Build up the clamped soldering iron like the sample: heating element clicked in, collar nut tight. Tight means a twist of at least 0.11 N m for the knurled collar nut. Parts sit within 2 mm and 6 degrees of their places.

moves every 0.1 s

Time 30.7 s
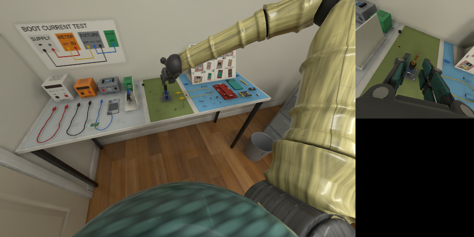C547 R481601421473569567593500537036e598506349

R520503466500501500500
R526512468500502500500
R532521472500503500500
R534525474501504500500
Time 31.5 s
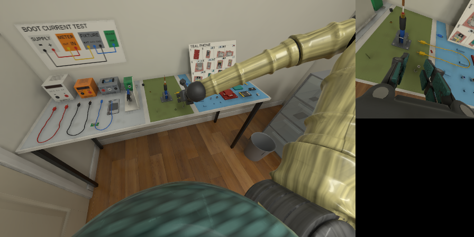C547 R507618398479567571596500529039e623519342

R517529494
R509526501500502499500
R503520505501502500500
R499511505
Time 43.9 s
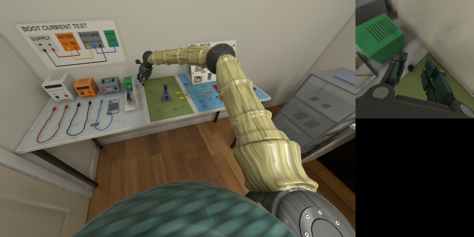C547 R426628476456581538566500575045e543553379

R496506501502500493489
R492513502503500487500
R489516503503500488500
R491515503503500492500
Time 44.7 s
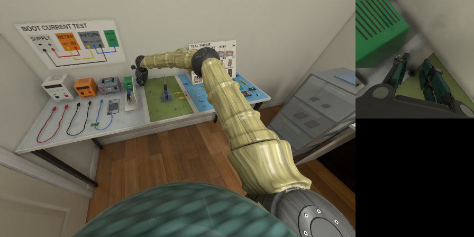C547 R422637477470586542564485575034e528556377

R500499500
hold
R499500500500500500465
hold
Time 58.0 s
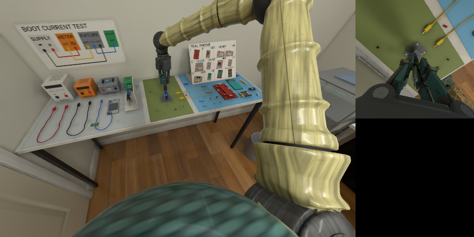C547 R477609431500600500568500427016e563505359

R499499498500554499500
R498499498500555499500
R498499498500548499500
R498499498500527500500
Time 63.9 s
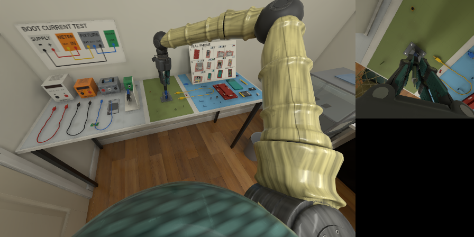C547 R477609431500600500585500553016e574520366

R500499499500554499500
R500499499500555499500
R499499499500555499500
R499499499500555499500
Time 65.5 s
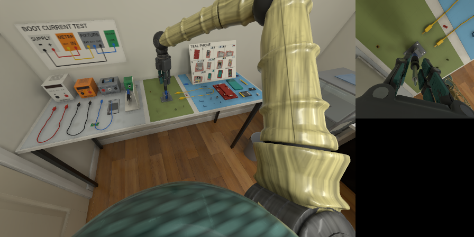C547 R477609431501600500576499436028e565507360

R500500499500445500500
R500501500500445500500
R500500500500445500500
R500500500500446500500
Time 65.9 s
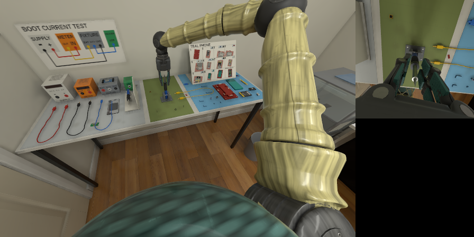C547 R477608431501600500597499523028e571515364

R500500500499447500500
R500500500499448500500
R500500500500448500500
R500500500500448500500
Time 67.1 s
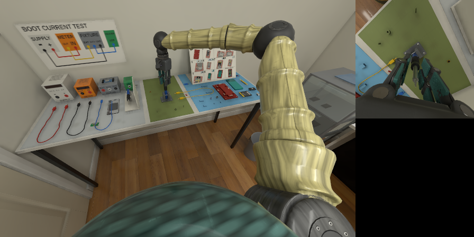C547 R477609430500600500414501550028e581534370

R500499500500448500500
R499500500500448500500
R500500499500448500500
R500500500500447500500
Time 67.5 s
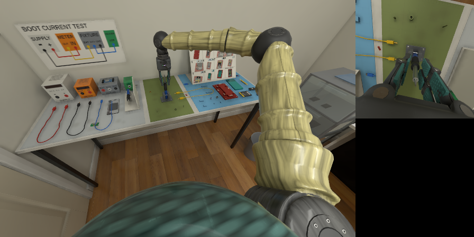C547 R477608431500600500403500474028e582539371

R500501499500456500500
R499500500500476500500
hold
hold
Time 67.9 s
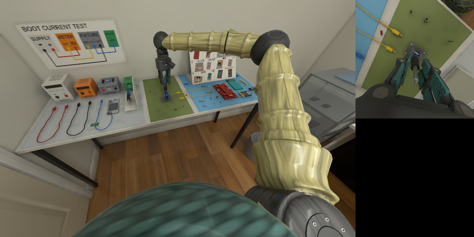C547 R477609431500600500416500445028e582541372

hold
R500499499500522500471
R500499499500544500500
R500499499500552499500
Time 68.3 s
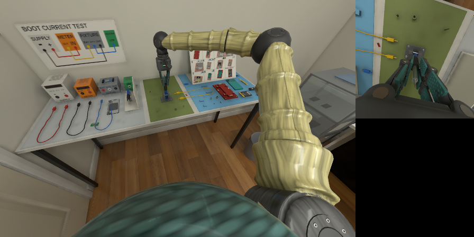C547 R477609431500600500401500484017e582539371

R501499499500552499500
R501499499500553500500
R500499499500553500500
R500499499500553499500
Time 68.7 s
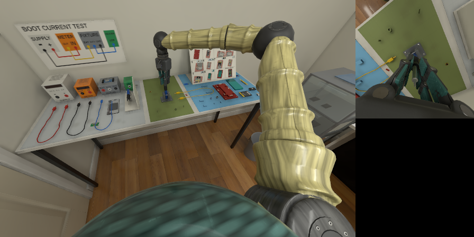C547 R477609431500600499420500560016e581535370

R500499499500552499500
R501499499500552499500
R501499499500552499500
R501499499500553499500
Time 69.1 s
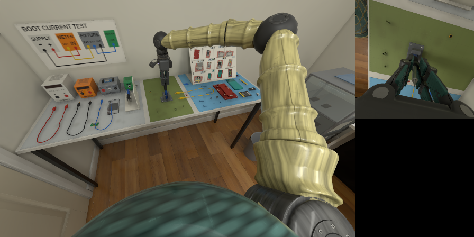C547 R477609431500600499485501599016e579529369

R500499499500553499500
R500499499500553499500
R500499499500552499500
R500499499500552499500
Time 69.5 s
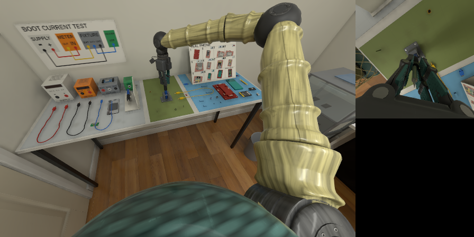C547 R477609431500600499560500580016e576524367

R500499499500552499500
R500499499500553499500
R500499499500554499500
R500499499500555499500
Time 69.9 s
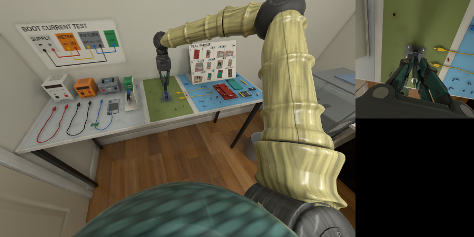C547 R477609431500600499599500512016e572517365

R500499499500555499500
R499499499500555499500
R499499499500555499500
R499499499500554499500e480478489
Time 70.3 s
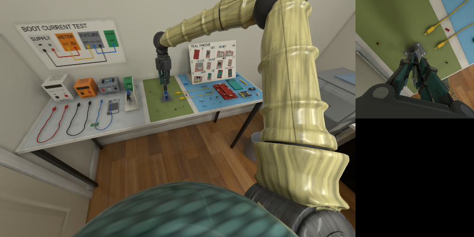C547 R477609431500600500576500435016e567510361

R499499498500554499500
R499499498500555499500
R499499498500555499500
R499499498500541499512
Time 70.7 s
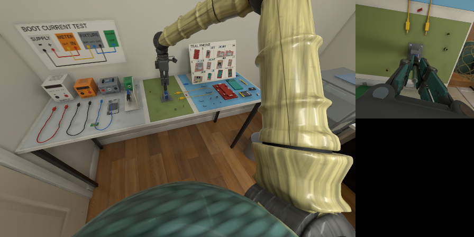C547 R477609431500600500505500400016e558501356

R499499498500500499500
R499499499499463500500
R499499499499447500500
R499499499500443500500
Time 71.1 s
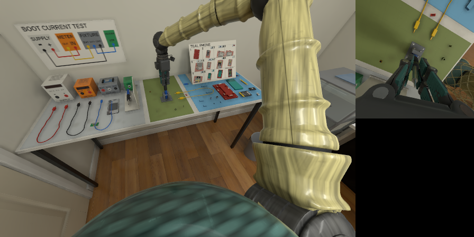C547 R477609431501600500554499416018e561504358

R499499499500443500500
R500500499499444500500
R501501500499445500500
R500500500500445501500
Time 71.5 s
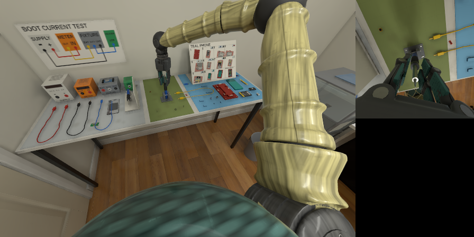C547 R477609430501600500599499484028e569513363

R500500500500445501500
R500500500500446500500
R500500500500447500500
R500500500500447500500
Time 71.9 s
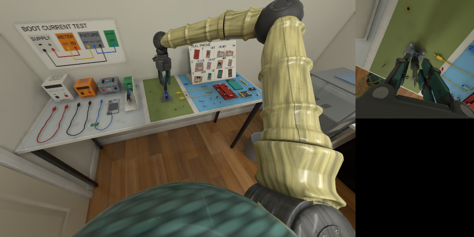C547 R477609430501600500585500553028e575521366

R500500500500448500500
R499500500499448500500
R500500500500448500500
R500500499500448500500
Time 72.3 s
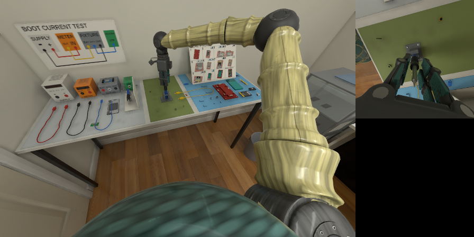C547 R477609431501600500512500599028e578527368

R500500499500448500500
R499500500500448500500
R500500500500447500500
R501499500500447500500
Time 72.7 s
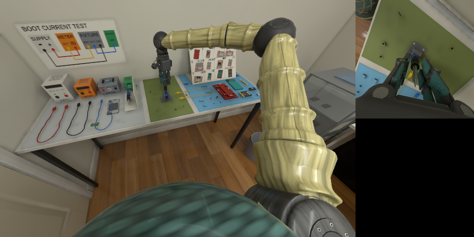C547 R477609431500600500438500578028e580533370

R500500500499448500500
R499500500499448500500
R499500499500448500500
R500500499500448500500
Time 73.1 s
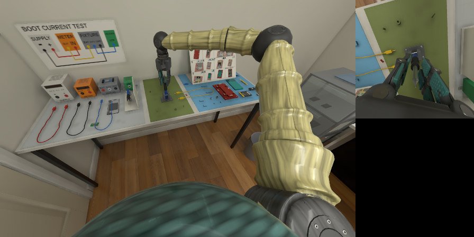C547 R477609430500600499401500511028e582537371

R500499499500448500500
R500500500500448500500
R500500500500457500500
R500500500500478500500
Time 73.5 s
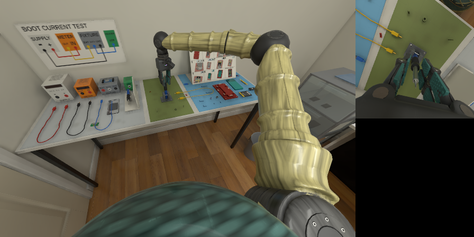C547 R477609431500600499415500447028e583541372

hold
hold
R499500500500522500471
R500500500500544500500
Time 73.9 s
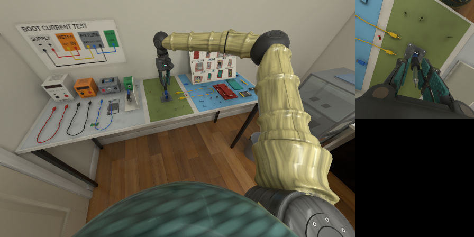C547 R477609431500600499406500465019e582541372

R500499499500552499500
R501499499501553499500
R501499499501553499500
R501499500500553500500
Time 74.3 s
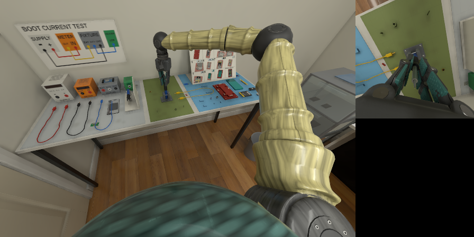C547 R477609431501600500409501542017e581536371

R500499499500553500500
R500499499500552499500
R500499499500552499500
R501499499500553500500
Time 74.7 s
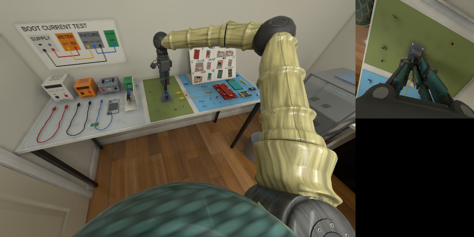C547 R477609431500600500467501594017e579531369

R501499499500552500500
R501499499500552499500
R500499499500552499500
R500499499500552499500
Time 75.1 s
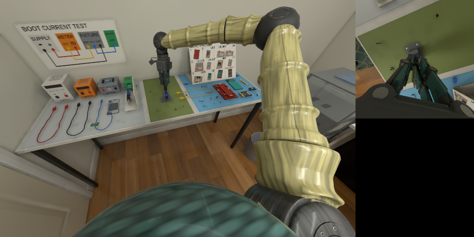C547 R477609431500600499543500590017e577526368

R500499499500552499500
R500499499500553499500
R500499499500551499500
R500499499500544499500
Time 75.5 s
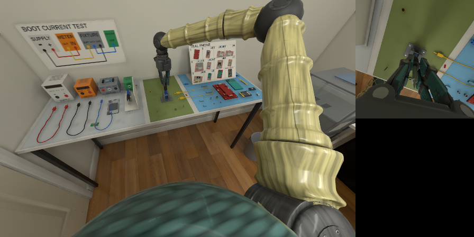C547 R477609431500600499594500535017e574520366

R500499499500539499500
R500499499500537499500
R500499499500537499500
R500499499500537499500
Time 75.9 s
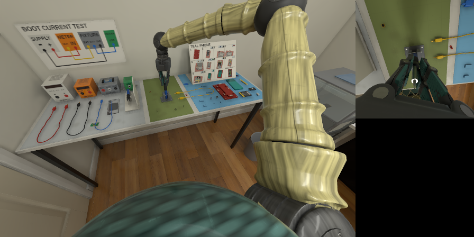C547 R477609431500600499598500479017e571515364

R500499499500537499500
R499499499500537499500
R499499499500534499500
R499499499500524499500
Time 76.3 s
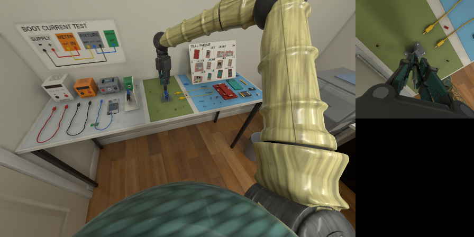C547 R477609431500600500575499434017e567510361

R500500500500495500500
hold
hold
hold
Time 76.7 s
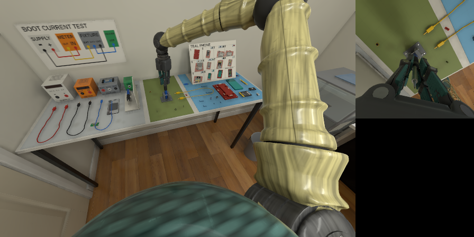C547 R477609431500600499580500441016e567510362

hold
R499500500500519500500
R499500499500535500500
R499500499500527500500
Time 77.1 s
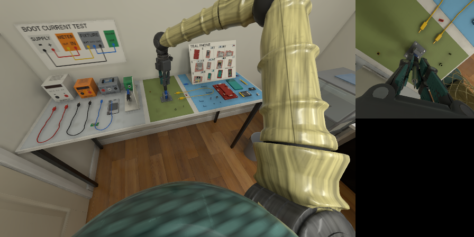C547 R477609431500600500560500420017e565508360

hold
hold
hold
R499500500500501500517
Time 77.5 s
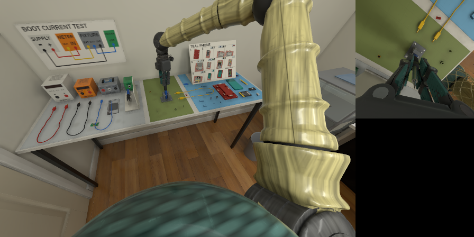C547 R477609431500600500557500418017e565507360

hold
hold
hold
R500499499
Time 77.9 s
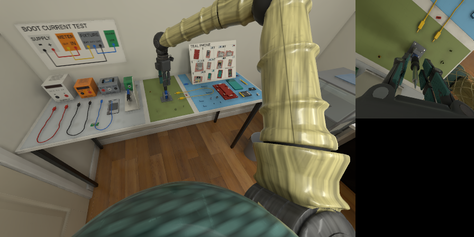C547 R477609431500600500556500417034e564507360

hold
hold
hold
R500489500
R500477500
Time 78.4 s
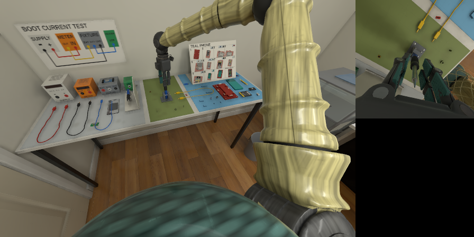C547 R477608431500600500556500417034e565506359

R500466499
R500461499
R502462499
R506467498
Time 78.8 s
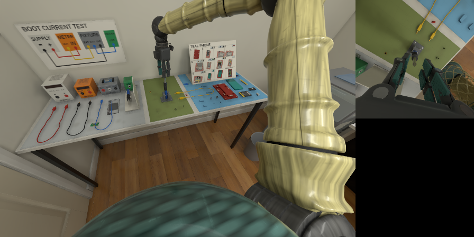C547 R477592431500600500556500417034e566501355

R516476494
R526484491500500500526
R536490488
R542492486
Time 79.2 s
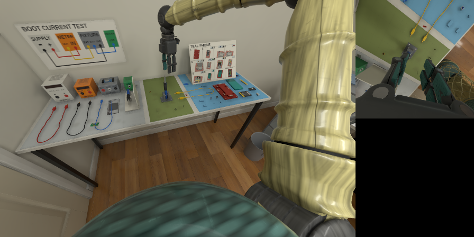C547 R488584427500600500556500417050e577497350

R540494486
R536494488
R531495490499500499500
R524496492
